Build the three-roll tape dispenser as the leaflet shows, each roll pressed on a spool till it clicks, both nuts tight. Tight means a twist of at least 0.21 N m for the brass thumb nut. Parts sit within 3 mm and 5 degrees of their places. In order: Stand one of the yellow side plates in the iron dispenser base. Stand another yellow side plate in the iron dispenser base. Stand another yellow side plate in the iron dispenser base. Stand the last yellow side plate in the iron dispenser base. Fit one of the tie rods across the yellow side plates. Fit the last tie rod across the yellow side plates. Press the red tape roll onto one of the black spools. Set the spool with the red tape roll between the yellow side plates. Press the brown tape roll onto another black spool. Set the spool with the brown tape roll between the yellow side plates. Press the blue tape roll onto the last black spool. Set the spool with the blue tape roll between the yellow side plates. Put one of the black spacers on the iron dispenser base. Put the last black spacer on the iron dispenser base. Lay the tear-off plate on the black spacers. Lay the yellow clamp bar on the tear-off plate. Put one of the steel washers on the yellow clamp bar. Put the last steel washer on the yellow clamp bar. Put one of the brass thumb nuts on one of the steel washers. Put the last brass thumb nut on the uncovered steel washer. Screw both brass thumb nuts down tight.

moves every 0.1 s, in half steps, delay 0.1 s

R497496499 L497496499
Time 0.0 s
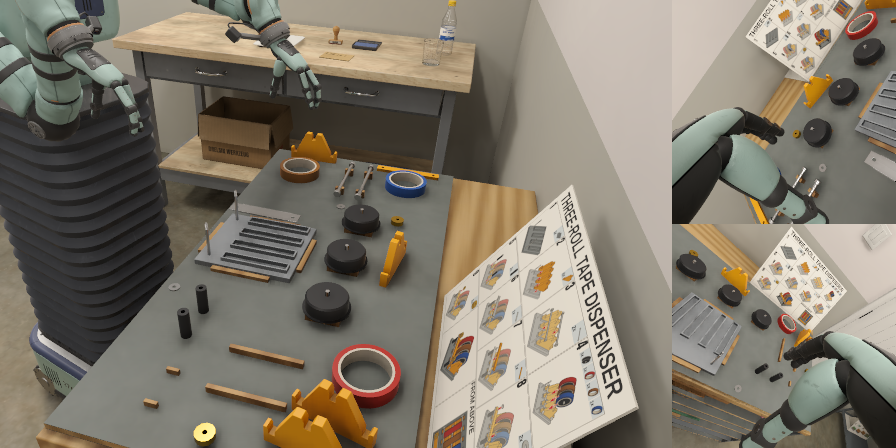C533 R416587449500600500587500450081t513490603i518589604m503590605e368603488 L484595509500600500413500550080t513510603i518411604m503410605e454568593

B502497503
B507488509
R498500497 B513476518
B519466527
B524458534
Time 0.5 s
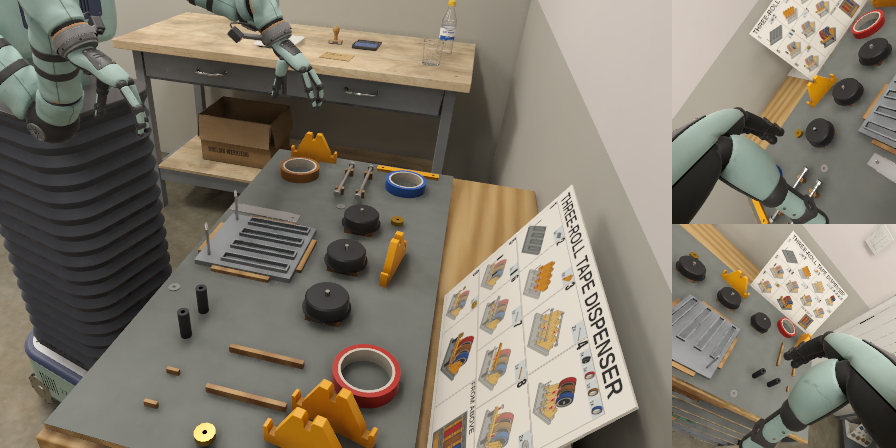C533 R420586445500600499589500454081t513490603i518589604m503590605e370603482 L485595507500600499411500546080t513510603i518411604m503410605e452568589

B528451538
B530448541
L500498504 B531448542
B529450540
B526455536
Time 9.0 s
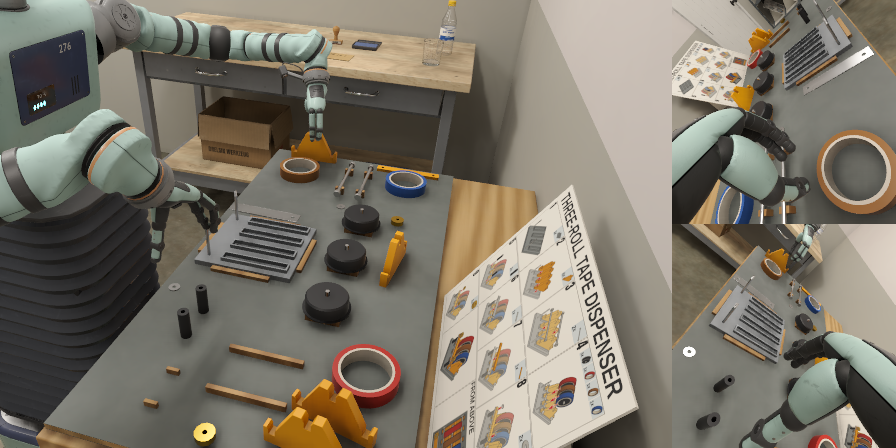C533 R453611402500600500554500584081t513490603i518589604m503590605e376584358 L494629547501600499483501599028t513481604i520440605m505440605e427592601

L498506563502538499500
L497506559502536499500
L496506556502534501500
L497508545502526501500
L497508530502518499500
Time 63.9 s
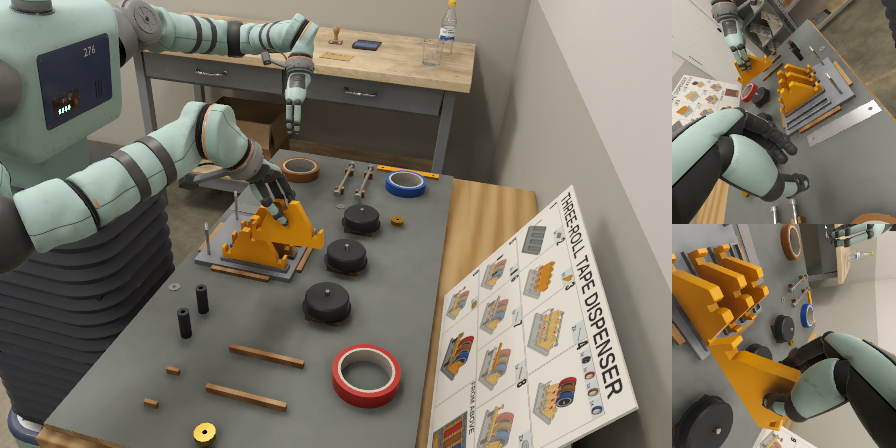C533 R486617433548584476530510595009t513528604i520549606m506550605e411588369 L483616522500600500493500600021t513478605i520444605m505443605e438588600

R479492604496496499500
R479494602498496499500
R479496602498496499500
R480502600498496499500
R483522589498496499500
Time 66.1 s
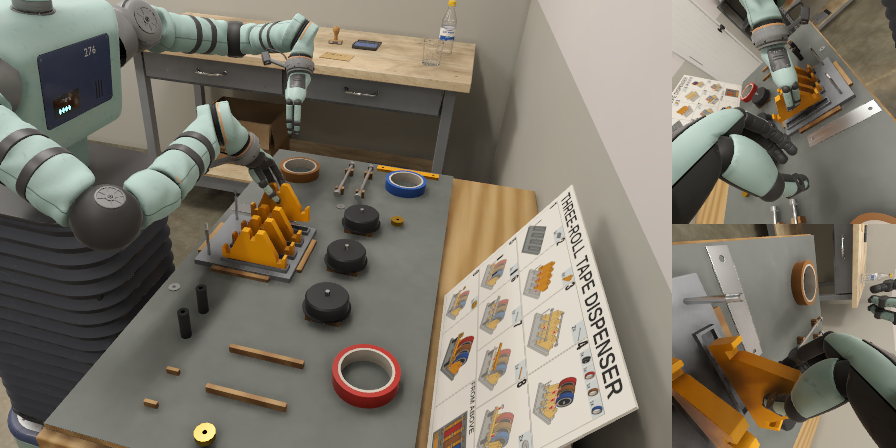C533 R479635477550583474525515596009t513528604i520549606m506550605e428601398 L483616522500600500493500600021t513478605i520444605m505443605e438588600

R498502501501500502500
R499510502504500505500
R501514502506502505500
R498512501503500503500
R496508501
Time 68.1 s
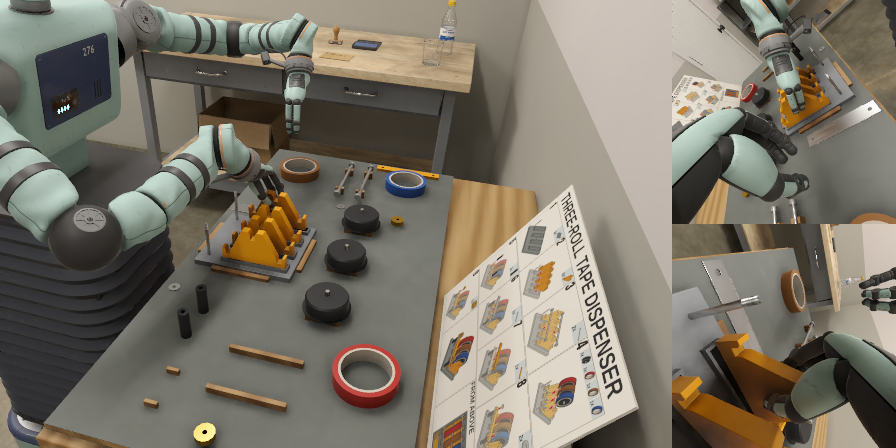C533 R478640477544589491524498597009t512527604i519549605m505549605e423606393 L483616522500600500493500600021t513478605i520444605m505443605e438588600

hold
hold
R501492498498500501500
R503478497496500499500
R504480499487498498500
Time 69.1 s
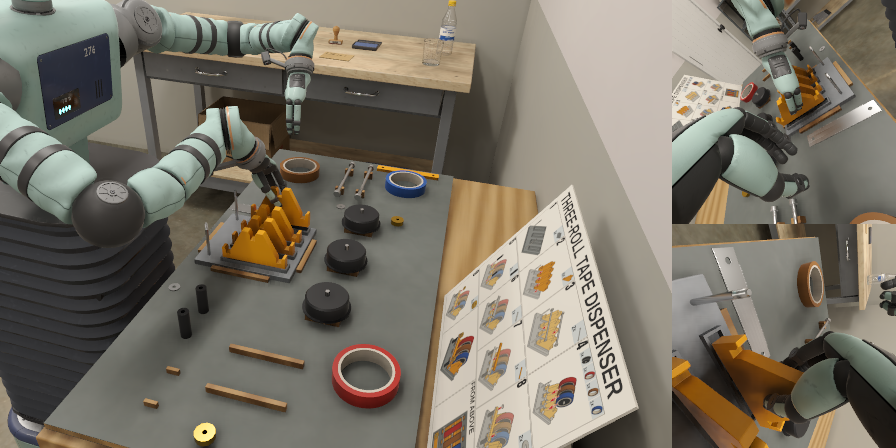C533 R480638477545586475523517596010t512527604i520549605m505549605e429599398 L483616522500600500492500600021t513478605i520444605m505443605e438588600

hold
hold
R498496499
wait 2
R496498501505502496500
R492498502508504493500t503513496
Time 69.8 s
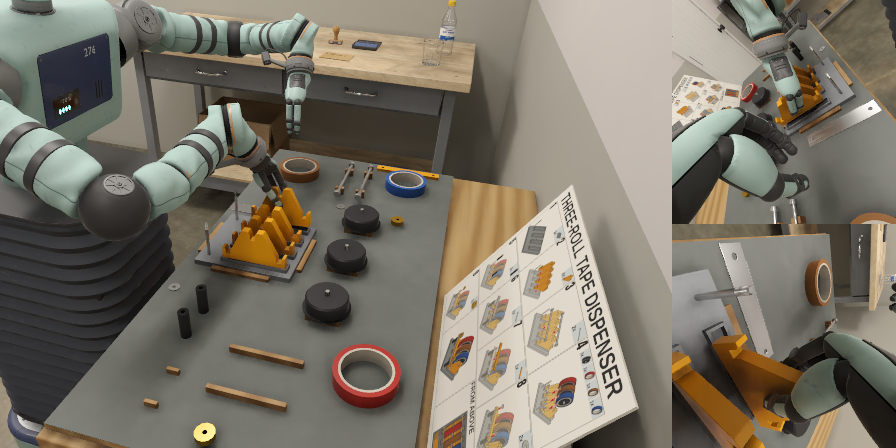C533 R480638477546583469522523595010t512527604i520549605m505549605e431598400 L483616522500600500493500600021t513478605i520444605m505443605e438588600

R494502500507504496500
R496508499
R494506502
R493502506
R494498508
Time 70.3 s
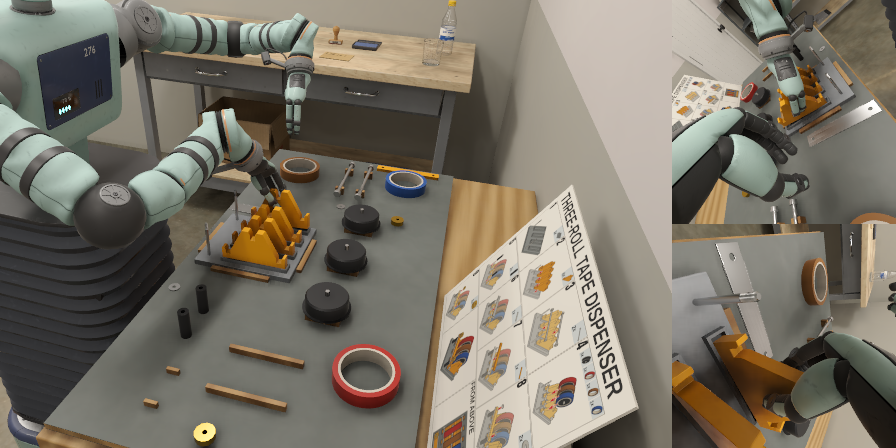C533 R479640478547583472525518595010t512527604i520549605m505549605e429601399 L483616522500600500493500600021t513478605i520444605m505443605e438588600

R494498508
R494498502506500498500
R494500493510498499500
R495502491512498498500m499494497
R495502491512500498500
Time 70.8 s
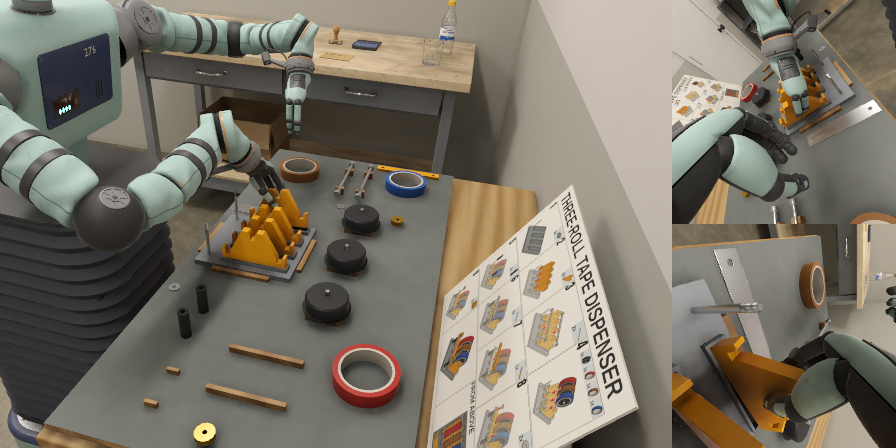C533 R478640479548584475524514596009t512527604i520549605m506550606e428602399 L483616522500600500493500600021t513478605i520444605m505443605e438588600

R495502491511500501500
R498502492509500503500
R498502494510500505500
R498502494510498505500
R500502494506500505500
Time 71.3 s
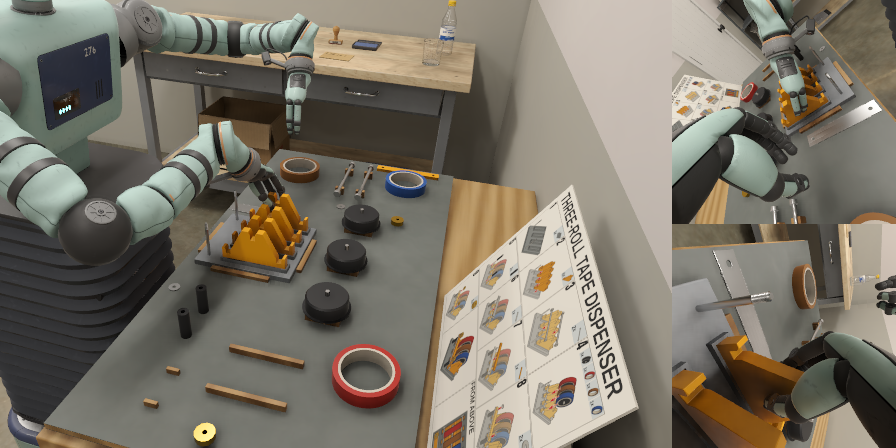C533 R479642477546587484524505597009t511527604i519549605m505549605e425605395 L483616522500600500492500600021t513478605i520444605m505443605e438588600

R501502496503500503500t504512497i500494498
hold
R499500498501500502500
hold
hold
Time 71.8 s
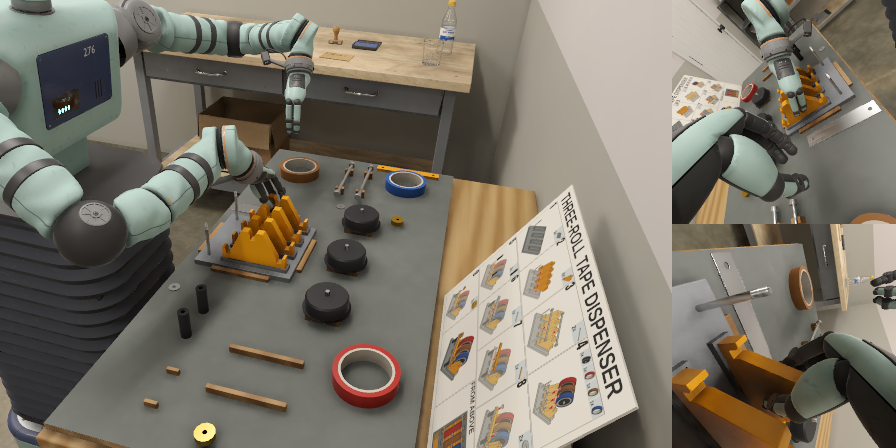C533 R479642476544589487524502597009t512527604i521549605m505549605e424605394 L483616522500600500493500600021t513478605i520444605m505443605e438588600

Li500499500
Lt500503500i500495501m500503498
Lt499513501i498484502m499514488
Lt499524500i497474500m499520473
Lt500528499i495473498m500517463
Lt500522497i495481496m501507470
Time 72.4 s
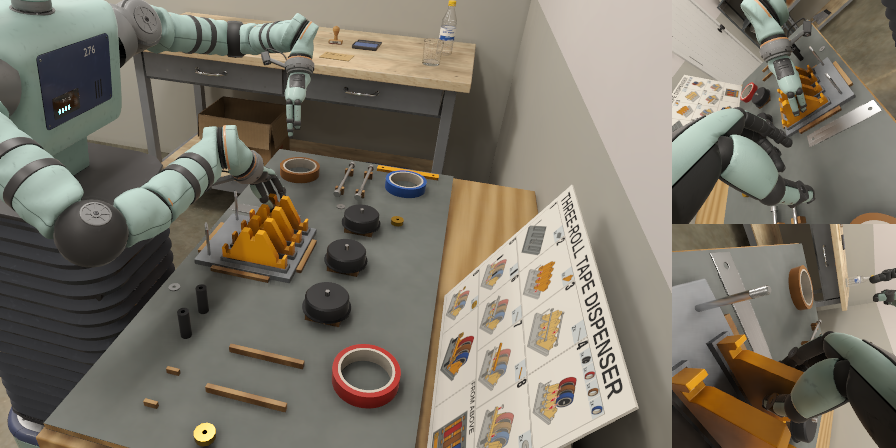C533 R479642476544589487524503597009t512527604i521549605m505549605e424604394 L483616522500600500493500600038t512493606i518425607m504460587e438588600

Li496490497m501501486
Lm501500495
Lm500500497
Li499500500
hold
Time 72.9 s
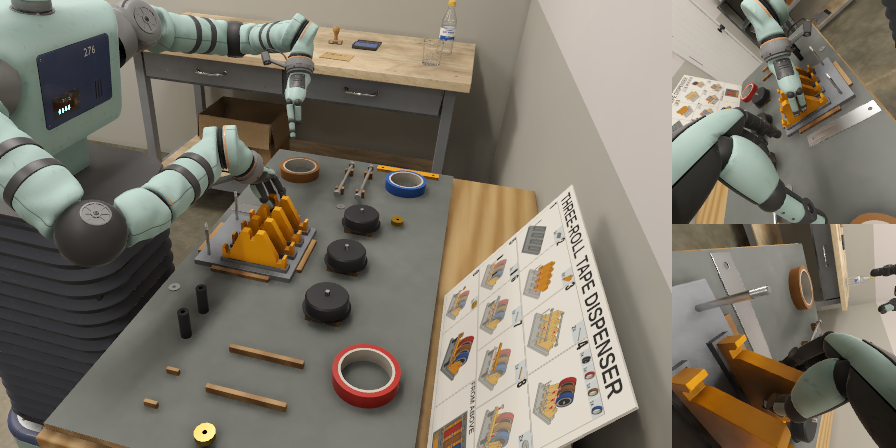C533 R479642476544589487524503597009t512527604i521549605m505549605e424604394 L483616522500600500493500600060t512510603i513410604m505464564e438588600

R498502499t502507498i499497499m500497499 L502500499500496500500t500492500i499510499
Rt499500500i500499500m500499500 L507506502500488500500t501487496i500517491
Rt500499500i500501500m500501500 L514514506498480501500t501484489i500516489
Rt500498500i500502500m500502500 L523520508498472499500t500487487i500511488e490522501
Rt501498500i500503500m500503500 L528524508498466499500t500489490i501510494
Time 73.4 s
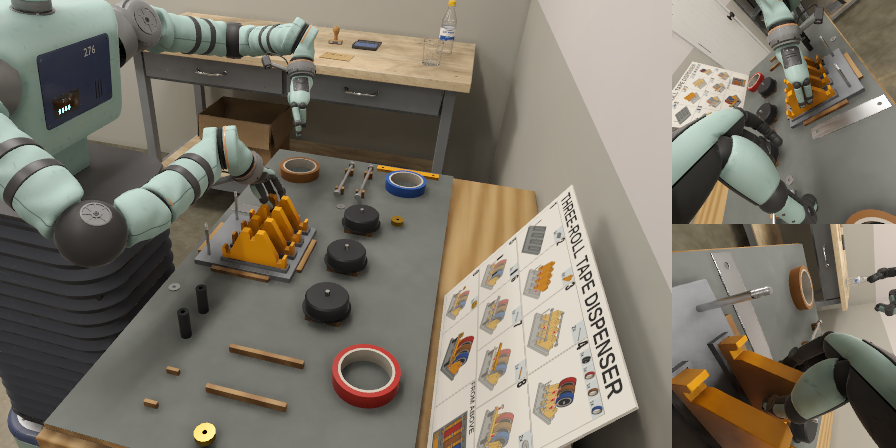C533 R479643477544589487524503597012t512525605i521550605m505550605e424605394 L486619523500600499481501598036t513495598i513429595m505464562e437589600

Rt501498500i500503500m500503500 L528526508497464497500t501488496i501511498
Rt500497500i500504500m500504500 L528526508497464497500i501510500
Rt500498500i500504500m500504500 L528526510497464497500t501493499i500505500
R498488499t500499500 L528528510497462497500t501496499i501505500
R498476499 L528528508497462497500t500500499
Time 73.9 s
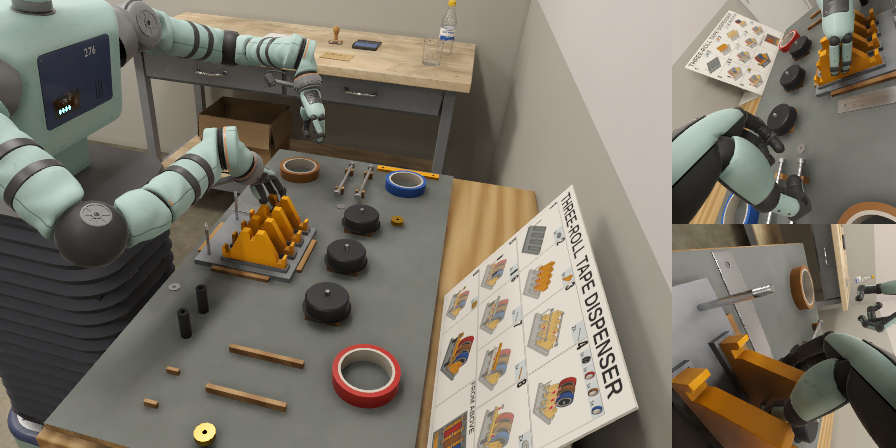C533 R479643476544589487524503597020t512522605i521555605m505555605e424605394 L495627526502600496449505586017t514482591i514441592m505464562e434595601

R498460499 L528528508496464495500t500501500
R498442499 L528528508496464495500t500498500
R492436481501502504500i499501500 L528526510497462497500t501496500e495534485
R483448451502506508500 L528528510499462496500
R475462424503510511500 L528528508498462494500t500499499i500503499m500500499
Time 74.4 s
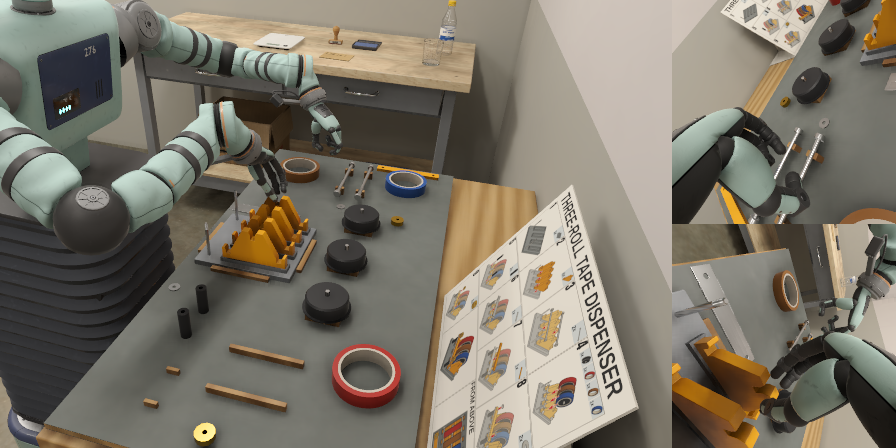C533 R478630474542590487525503597021t512522605i520556605m505556605e426598391 L503635529506600494423509563012t514479591i515444592m505464562e431601599

R470474409505512515500 L529526506498462494500t500499500i499500500m500499500
R469480403507512517500 L530526508500464494500t500499500i500502499
R469482403508512519500 L528526508500464494500i500499500m500500501
R469482403506512519500 L521522508501468496500
R466482402505512517500 L516516506501476496500
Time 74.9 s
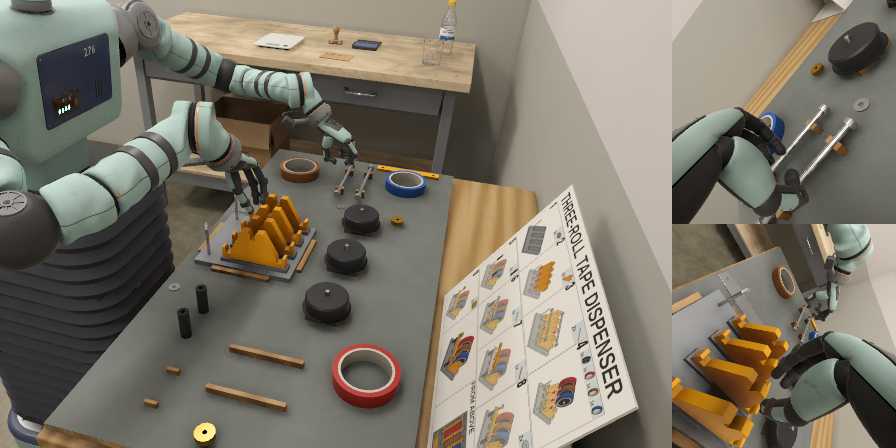C533 R470624449528595488535501594022t512522605i520556605m505556605e415589372 L512643532512599495406513533010t514477590i515445591m505463562e431611593

R466484402507512517500e426472443 L509508503499486498500
R468484401507512517500e424474450 L502502501
R468484401507512517500 L500498500501498498500
R469484403509512516500
R469484405509514516500 L498496501500500500500
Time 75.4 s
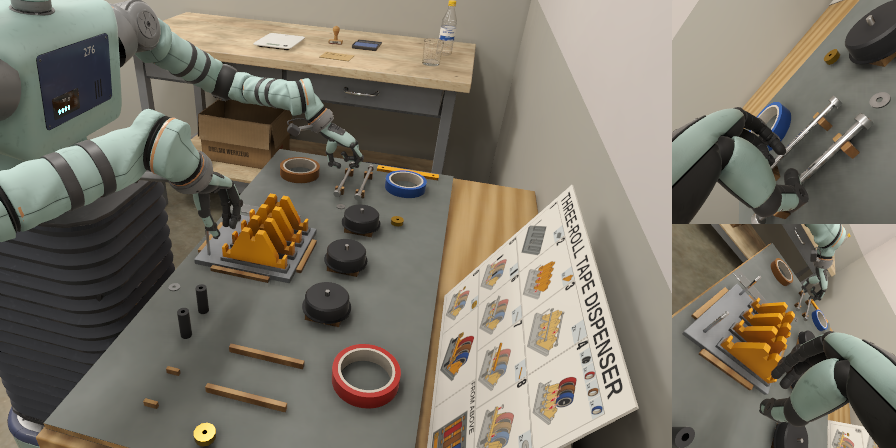C533 R461620422512599493545501589022t512522605i520556605m505556605e394580357 L514645532515599497404515524010t514477590i515444591m505464563e431614590

R470484407507512517500
R473486418506510513500
R479488437505508509500 L498498501
R487492462504506507500
R493496485501502504500
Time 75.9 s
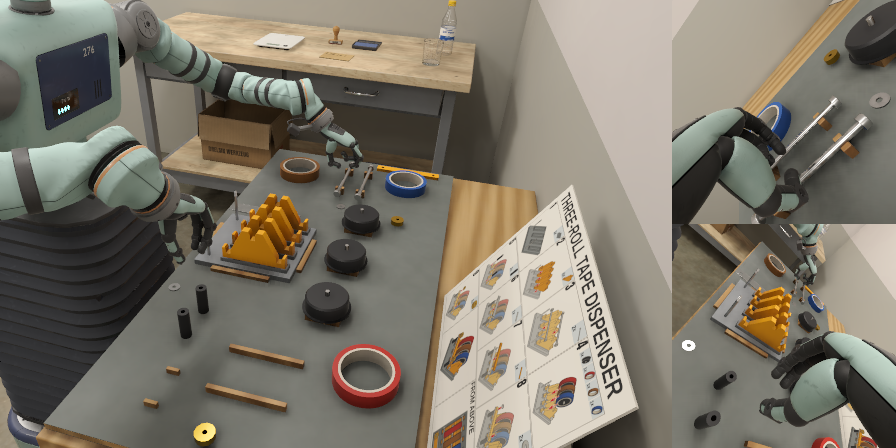C533 R454616402501600499553500585022t512522605i520556605m505556605e378571351 L514645532514599496404515524010t514477590i515444591m505464563e431614590

hold
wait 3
R498498501
R499498502
hold
hold
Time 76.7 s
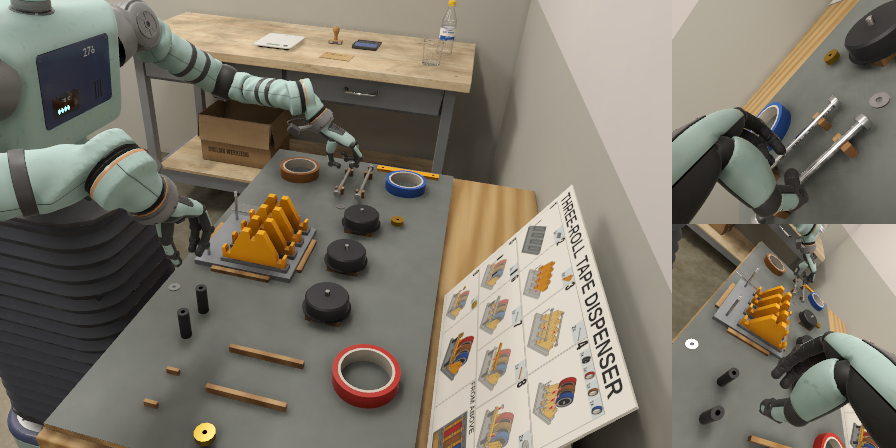C533 R454617401500600499553501585022t512522605i520556605m505556605e377571351 L514645532514599497404515524010t514477590i515444591m505464563e431614590

hold
L498508501
L498522501
L498528501
R498498501 L500528500
L500522500
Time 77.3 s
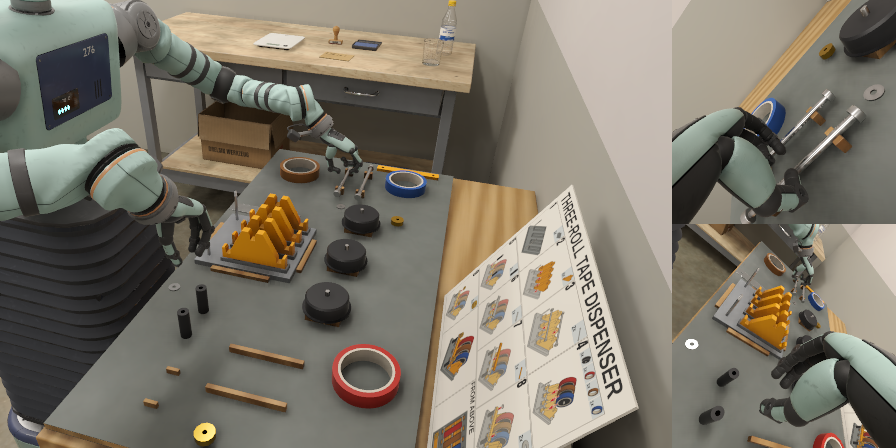C533 R454617401500600499553501585022t512522605i520556605m505556605e377571351 L514650532514599497404515524010t514477590i515444591m505464563e430616589

L498516501
hold
hold
L498498501
L498498501
Lt500498500i500503500
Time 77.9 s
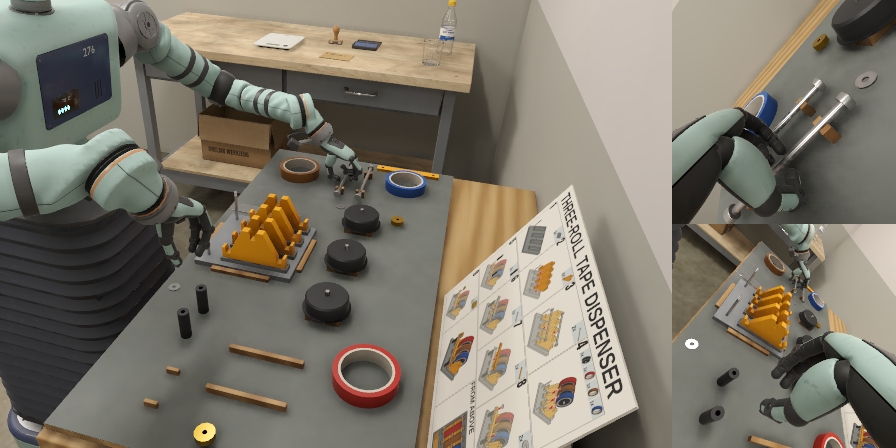C533 R454617401500600499553501585022t512522605i520556605m505556605e377571351 L514654532514599497404515524010t514477590i515444591m505464563e429618588

Lt500495500i500505500
hold
Li500505500
Li500505500
Lt500499500i500505500
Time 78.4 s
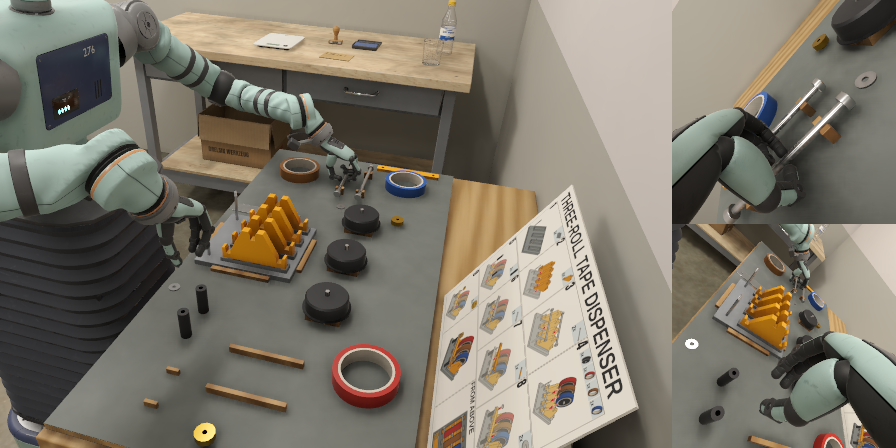C533 R454617401500600499553501585022t512522605i520556605m505556605e377571351 L514654532514599497404515524003t514472590i515449592m505464563e429618588

Lt500499500i501505500
Lt500497500i500500499
Lt500497500i500499499
Lt500496500
Lt500500499i500503499m500500499
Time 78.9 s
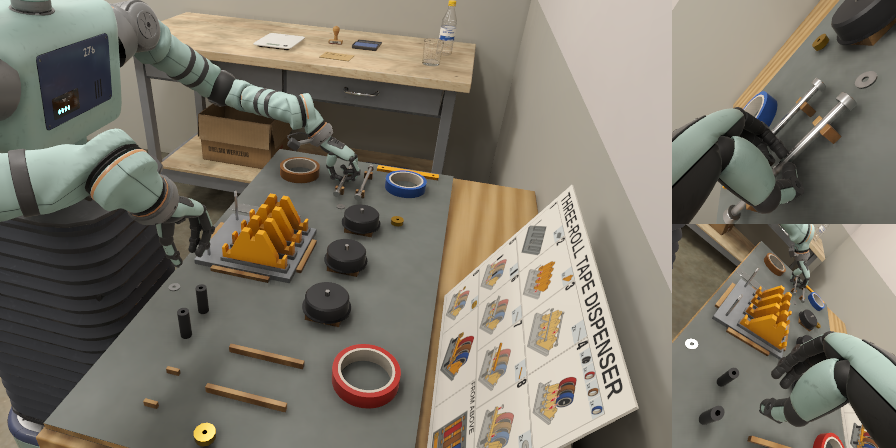C533 R454617401500600499553501585022t512522605i520556605m505556605e377571351 L514654532514599497404515524000t514470591i515451591m505464563e429618588

Lt501498498i501506498m500500498
Lt501498498i501507498m500500497
Lt501497498m500500497
L498494501t500496498m500500497
L496478501m500500497
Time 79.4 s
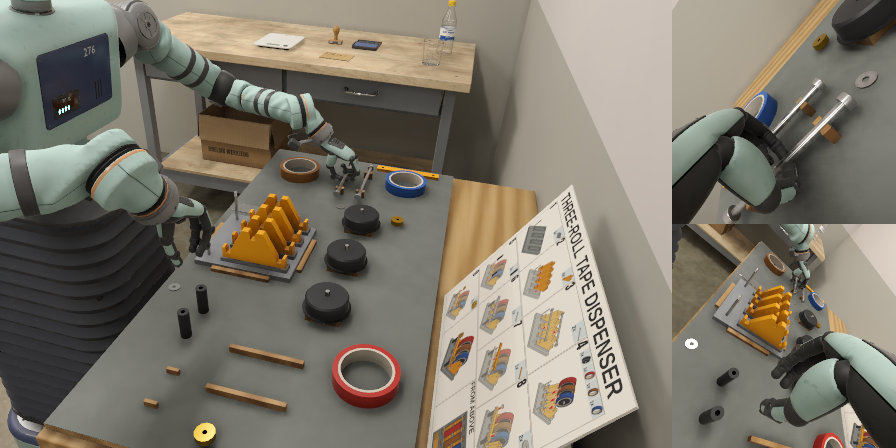C533 R454617401500600499553501585022t512522605i520556605m505556605e377571351 L514654532514599497404515524000t515470590i516454591m505464560e429618588

L494462495
L488454474m500500497
L482452447
L473458423
L466466408m500500498
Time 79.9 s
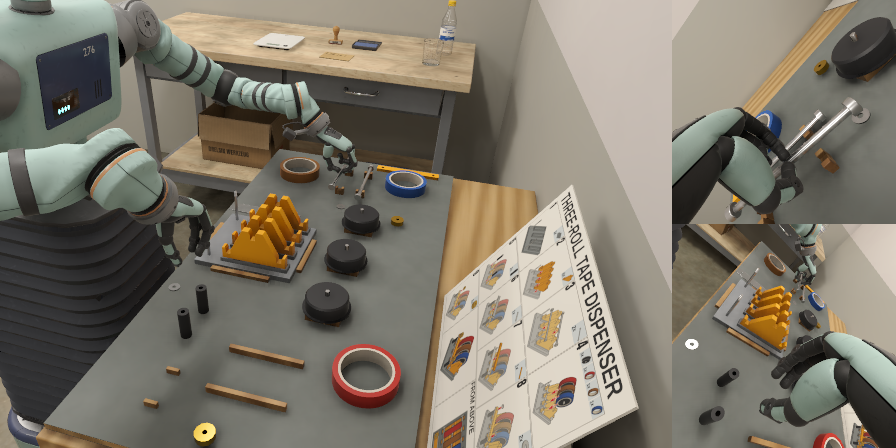C533 R454617401500600499553501585022t512522605i520556605m505556605e377571351 L512644524514599496404515524000t515470590i516454592m505464556e432617587

L464470402
L464470402
L464470402m500499499
L464470402
L464470402
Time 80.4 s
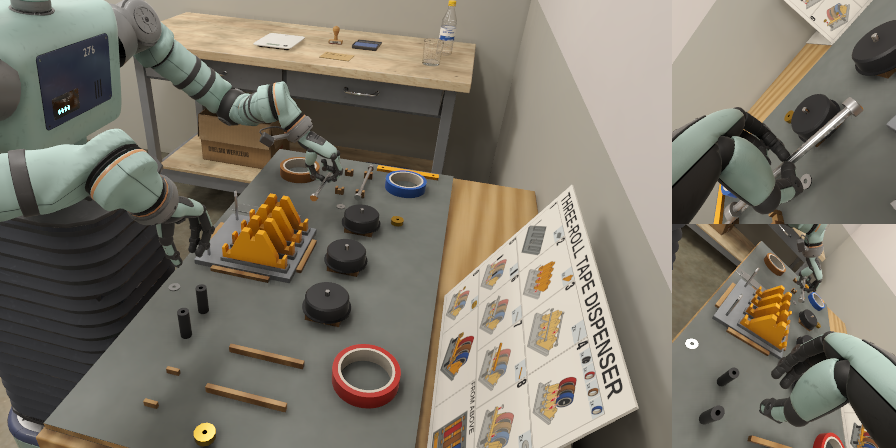C533 R454617401500600499553501585022t512522605i520556605m505556605e377571351 L502637497514599497404515524000t514470590i516454592m505463554e440623569

L465472404
L465478404
L464482402e512502407
L464488400e506496410
L465500406e501494418
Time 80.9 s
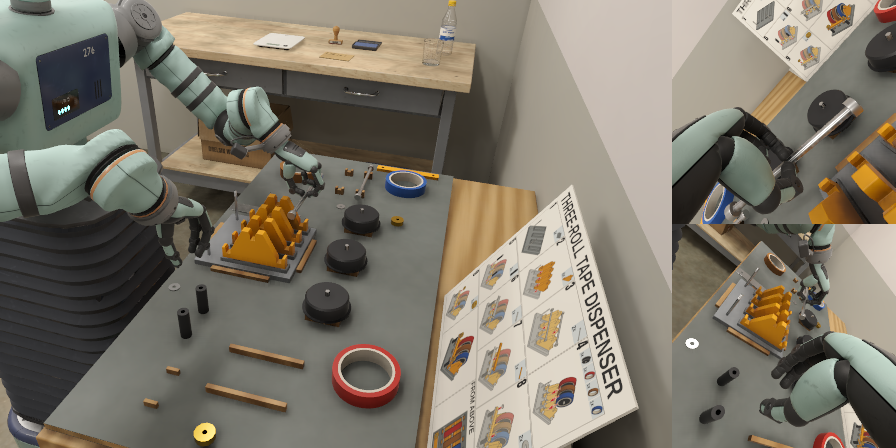C533 R454617401500600499553501585022t512522605i520556605m505556605e377571351 L493632470514599497404515524000t514470590i516454592m505463553e445626543

L474524435
L485546465
L492546488
L496532501
L499516504
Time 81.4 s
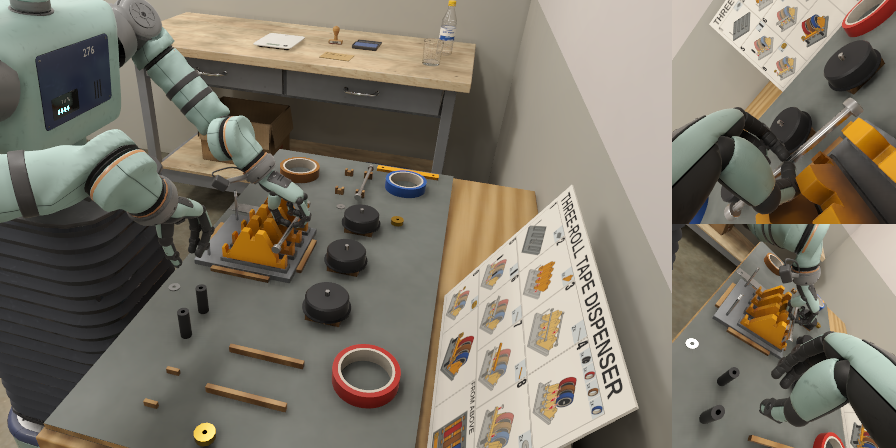C533 R454617401500600499553501585022t512522605i520556605m505556605e377571351 L488641456514599497404515524000t514470590i516454592m505463553e443627532

hold
hold
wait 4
L499496502
hold
hold
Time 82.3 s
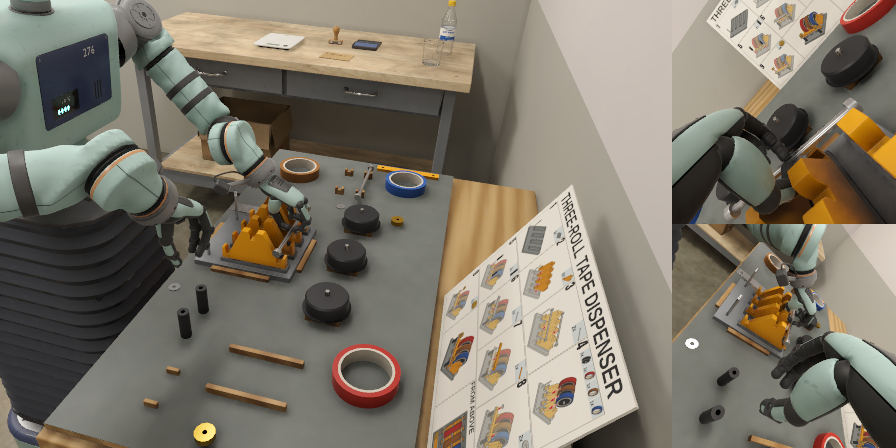C533 R454617401500600500553501585022t512522605i520556605m505556605e377571351 L488642456514599497404515524000t514470590i516454592m505463553e443627533

L493500504498498501500
L487502506496496501500
L485504507496496501500
L487504506496496499500
L495508504
L504512501e508494506
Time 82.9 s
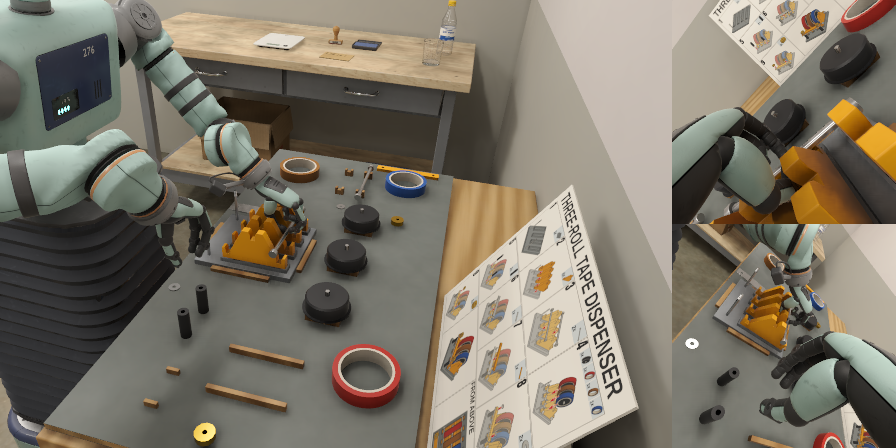C533 R454617401500600500553501585022t512522605i520556605m505556605e377571351 L486644457514599494403515521000t514470590i516454592m505463553e440629534

L506514500
L506512500
L504510501
L502506501
L501504502
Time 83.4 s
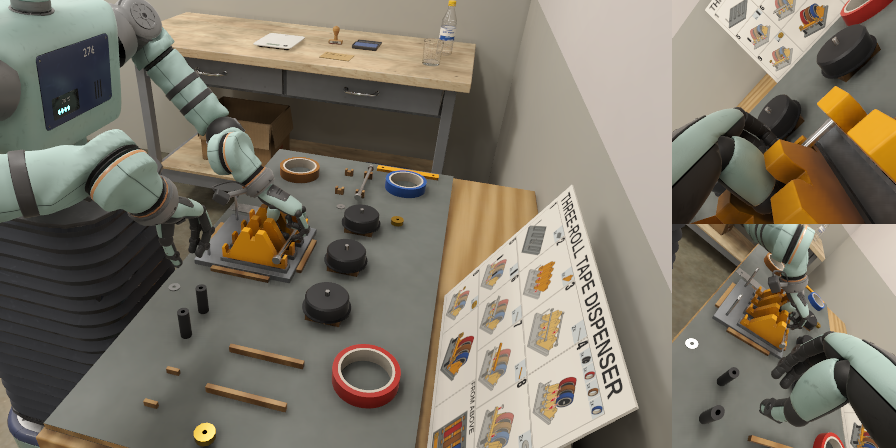C533 R454617401500600500553501585022t512522605i520556605m505556605e377571351 L488648457514599494403515520000t514469590i516454592m505463553e441628535

L501504502
hold
hold
Lt501497499m500500499
Lt500499500i500501500m500500499
Lt500501500i500499500m500500501
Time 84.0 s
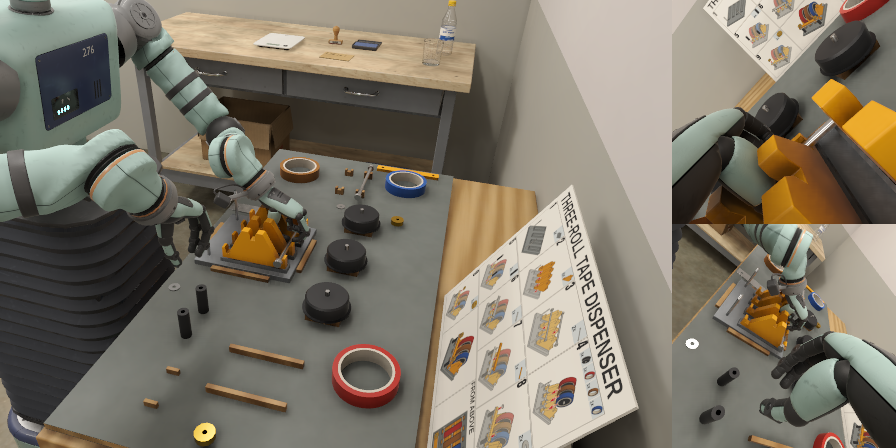C533 R454617401500600500553501585022t512522605i520556605m505556605e377571351 L488649457514599494403515520000t515469590i516454591m505463553e442628535

Lt500502500m500500501
Lt500502500i500498500
Lt500503500i500497500
Lt500506500i499492500m500500501
Lt500509502i499492500m500501504
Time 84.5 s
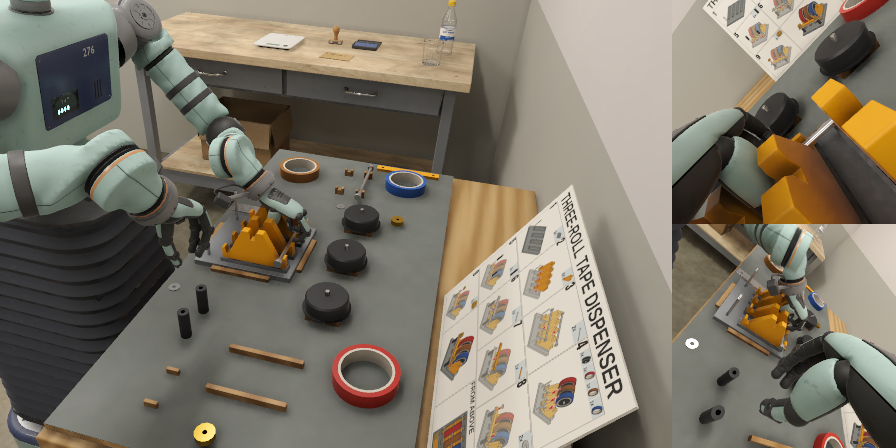C533 R454617401500600500553501585022t512522605i520556605m505556605e377571351 L488649457514599494403515520002t514472590i516452592m505463554e442628535

Lt500506501m500501506
Lm500501506
L499494502m500500505
L499484502
L499470502
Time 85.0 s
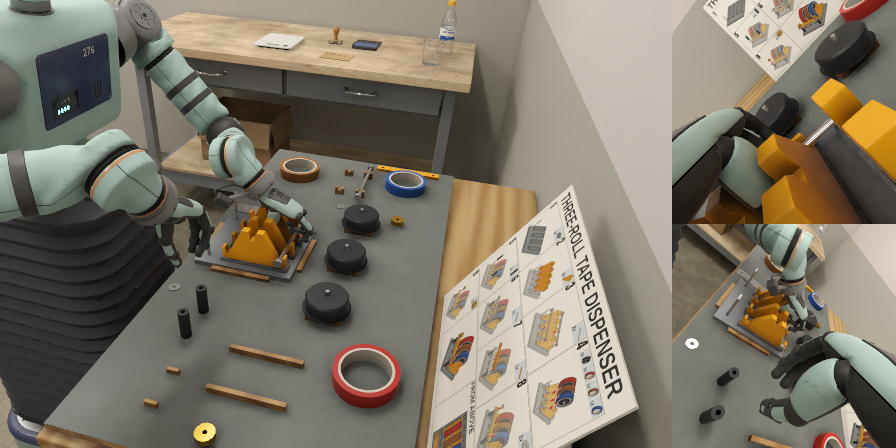C533 R454617401500600500553501585022t512522605i520556605m505556605e377571351 L488649457514599494403515520012t514479591i515444592m505464560e442628535

L499452502
L499438502t500499500m500500501e509488483
L504430513t500498500e514486485
L513432529501500502500e513488496
L527458555501500504500e514492525
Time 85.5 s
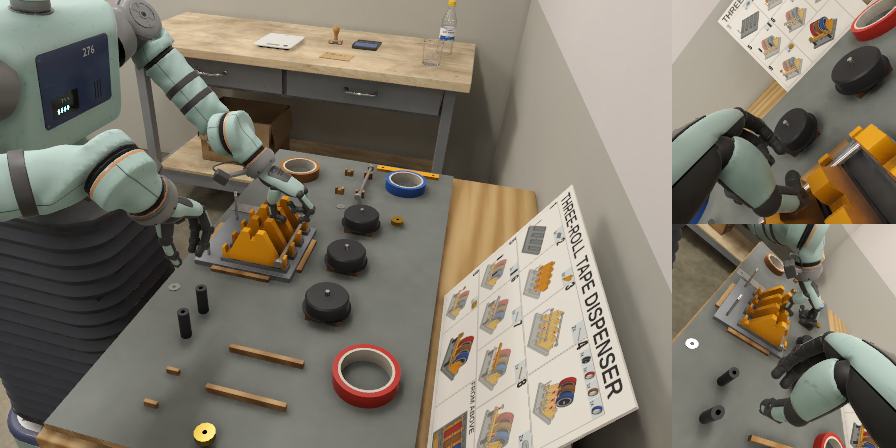C533 R454617401500600500553501585022t512522605i520556605m505556605e377571351 L488636458514599494403515521012t514478591i515444592m505464562e443627532

L540486578503502503500
L545504589503502503500
L545508589504500505500
L545512587502500506500
L543516587501500504500e503484574
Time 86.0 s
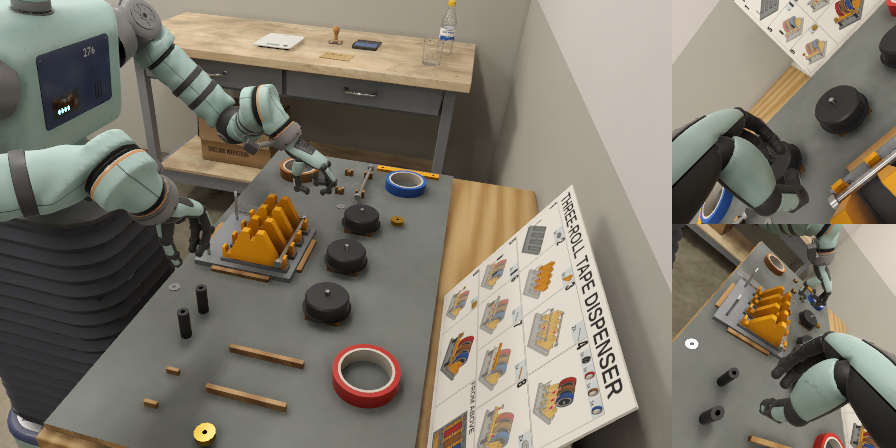C533 R454617401500600499553501585022t512522605i520556605m505556605e377571351 L499632477510599496403511522011t514477591i515444592m505464562e446625546

L543518587503502503500
L545520587504502505500
L545518587
L542518585501500504500
L542520585502500506500
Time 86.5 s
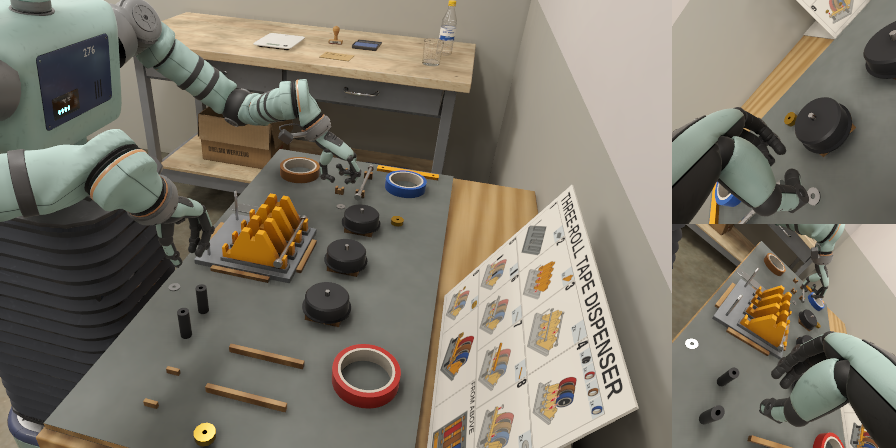C533 R454617401500600500553501585022t512522605i520556605m505556605e377571351 L512638501506600498403506523011t514477591i515444592m505464562e445621565

L544520585
L541518582503500503500
L538516576503502503500
L530512560
L521506542501500502500
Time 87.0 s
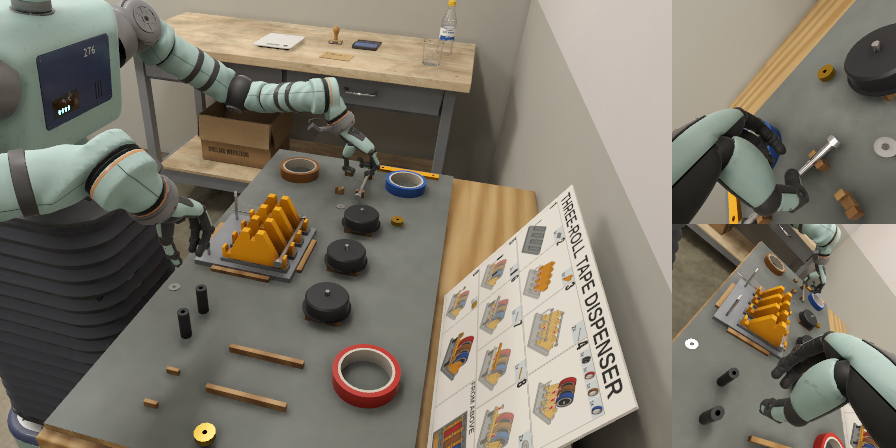C533 R454617401500600499553501585022t512522605i520556605m505556605e377571351 L523644524501600500403501524011t514477591i515444592m505464562e444616575

L509502522
L500498508
hold
hold
hold
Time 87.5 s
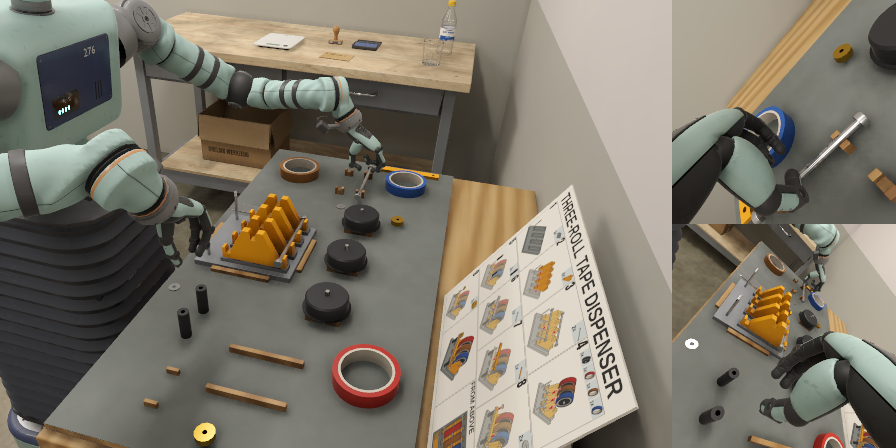C533 R454617401500600499553501585022t512522605i520556605m505556605e377571351 L526645530500600500403500524011t514477591i515444592m505464562e444614577

hold
L499498498
L499498496
hold
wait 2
L497508503
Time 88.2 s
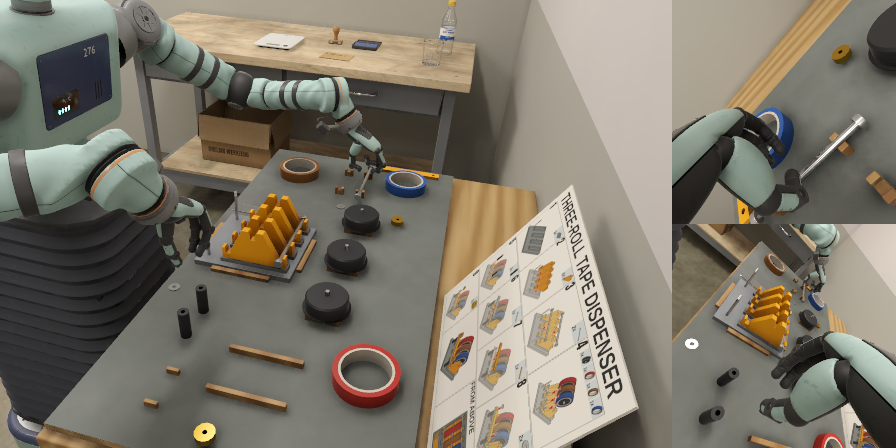C533 R454617401500600499553501585022t512522605i520556605m505556605e377571351 L526646529500600500403500524011t514477591i515444592m505464562e444614576

L495520506
L497528503
L497528503
L499522502
L498516501
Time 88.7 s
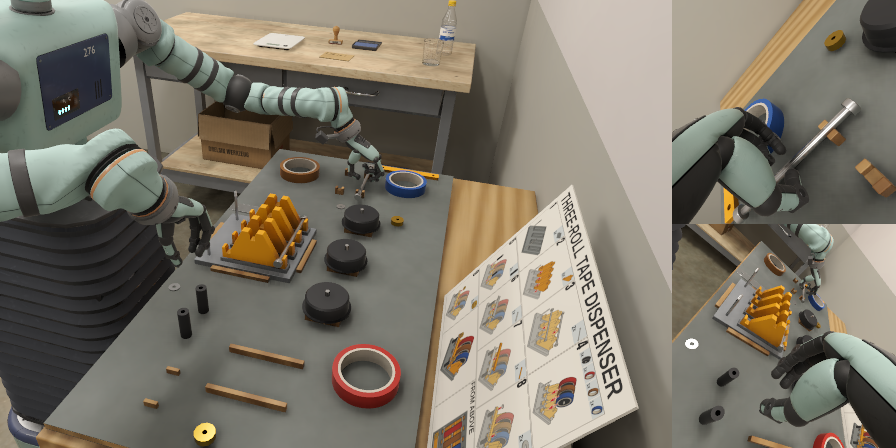C533 R454617401500600499553501585022t512522605i520556605m505556605e377571351 L526652530500600500403500524011t514477591i515444592m505464562e442617576

L498508499
hold
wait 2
Lt500496500i500505500
hold
Li500505500
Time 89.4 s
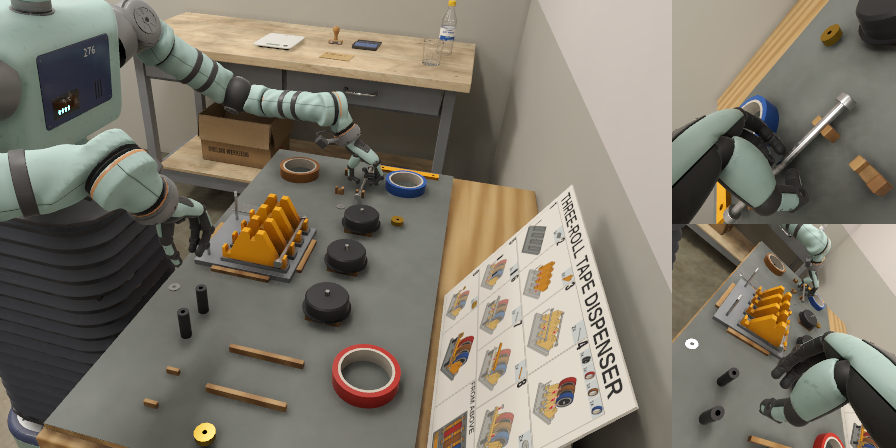C533 R454617401500600499553501585022t512522605i520556605m505556605e377571351 L526654529500600500403500524010t514477591i515444592m505464562e442617576

Lt500497500i501505500
Li501505500
Li501505500
Lt500498500i500505500
Lt500497500i500500499
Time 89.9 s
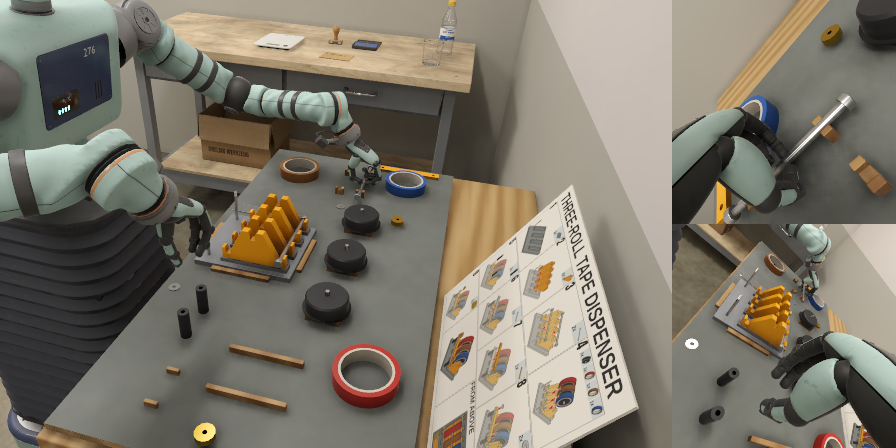C533 R454617401500600499553501585022t512522605i520556605m505556605e377571351 L526654529500600500403500524001t515472591i516452592m505464562e442617576

Lt500496499i500499499
Lt500500499i500502499
Lt501499498i501505498m500500499
Lt500497498i501508497m500500497
Li501506497
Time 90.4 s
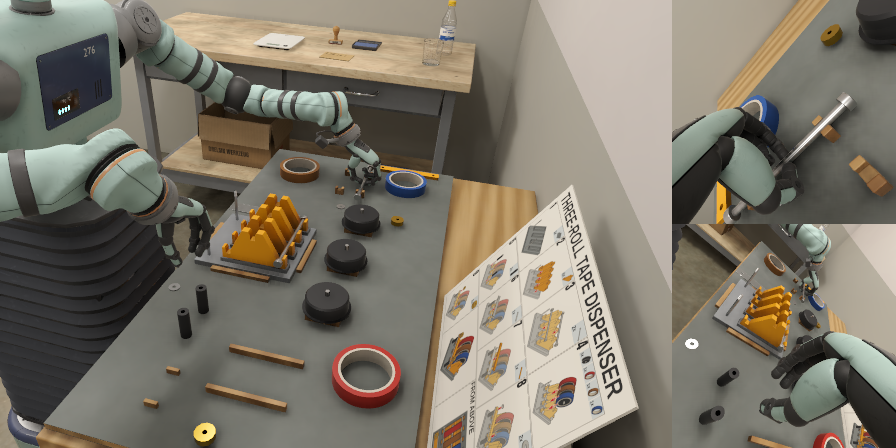C533 R454617401500600499553501585022t512522605i520556605m505556605e377571351 L526654529500600500403500524000t515471590i516453592m505464562e442617576

Lm500500497
L496486501t501496499m500500497
L496470501i501505498
L486454489501500498500m500500497
L468446470
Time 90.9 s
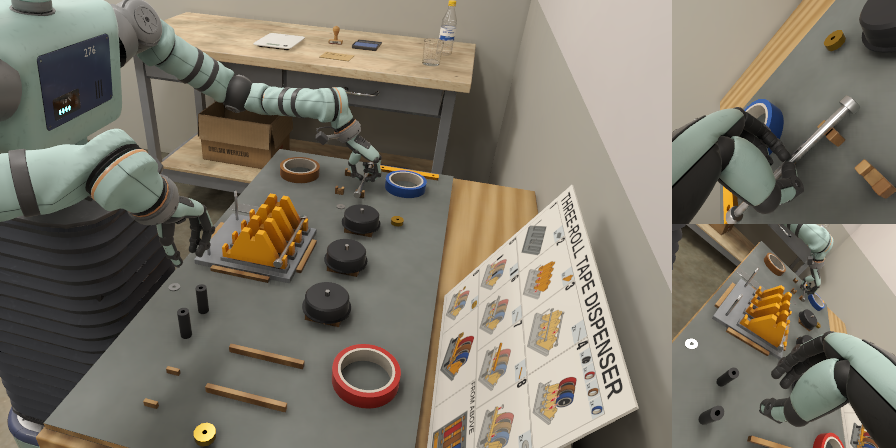C533 R454617401500600499553501585022t512522605i520556605m505556605e377571351 L526650529500600500403500524000t515470590i516454592m505464558e442617576

L450448452499500496500t500496498m500500497
L435456438499500496500
L428460428499500496500m500500498
L425462424499500496500
L426462426499500496500
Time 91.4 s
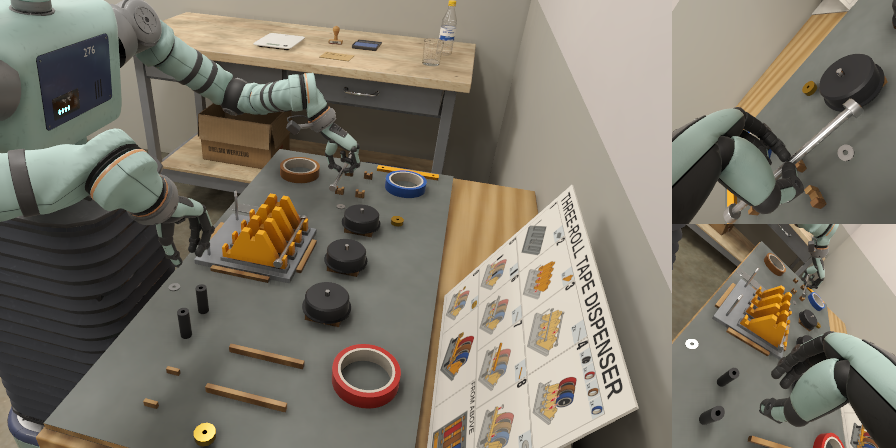C533 R454617401500600499553501585022t512522605i520556605m505556605e377571351 L510638513505600500403505524000t515470591i516455592m505464554e441618575

L426462426497500497500m500499499
L425466424497500497500
L425474424499502496500
L425482422499502496500
L425488422499500496500
